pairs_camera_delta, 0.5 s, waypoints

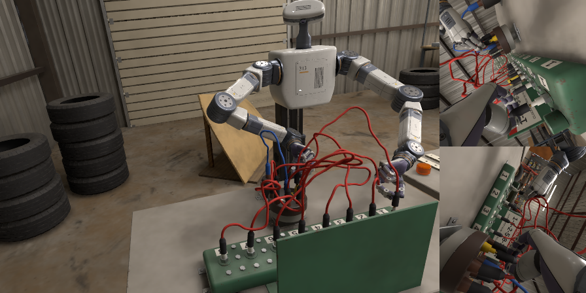R 279 95 1045, -54 54 -65, 81 11 -58, 13, tips 15 32 124, 23 61 125, 7 61 125, -10 43 56, -22 42 51. L 549 149 917, -13 58 -80, 99 -1 -16, 13, tips 15 -33 124, 23 -60 125, 7 -60 125, -10 -43 56, -22 -42 51. Base. Camera 674, -9 -92 -37

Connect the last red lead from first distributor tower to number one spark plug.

R: position x=+2 y=+10 z=+4 rotation rx=+0.0 ry=+0.3 rz=-0.4 grip=-13 thumb thumb_x=+2 thumb_y=+16 thumb_z=-5 index index_x=-1 index_y=-8 index_z=-3 middle middle_x=-1 middle_y=-8 middle_z=-3 ring ring_x=+0 ring_y=+0 ring_z=+0 little little_x=+0 little_y=+0 little_z=+0 | L: position x=+1 y=+12 z=+3 rotation rx=+0.3 ry=-0.4 rz=+0.2 grip=-13 thumb thumb_x=+3 thumb_y=-26 thumb_z=-10 index index_x=-2 index_y=+11 index_z=-4 middle middle_x=-1 middle_y=+12 middle_z=-5 ring ring_x=+0 ring_y=+1 ring_z=+0 little little_x=+0 little_y=+0 little_z=+0 | base forward=+0 left=+0 turn_left=+0.0
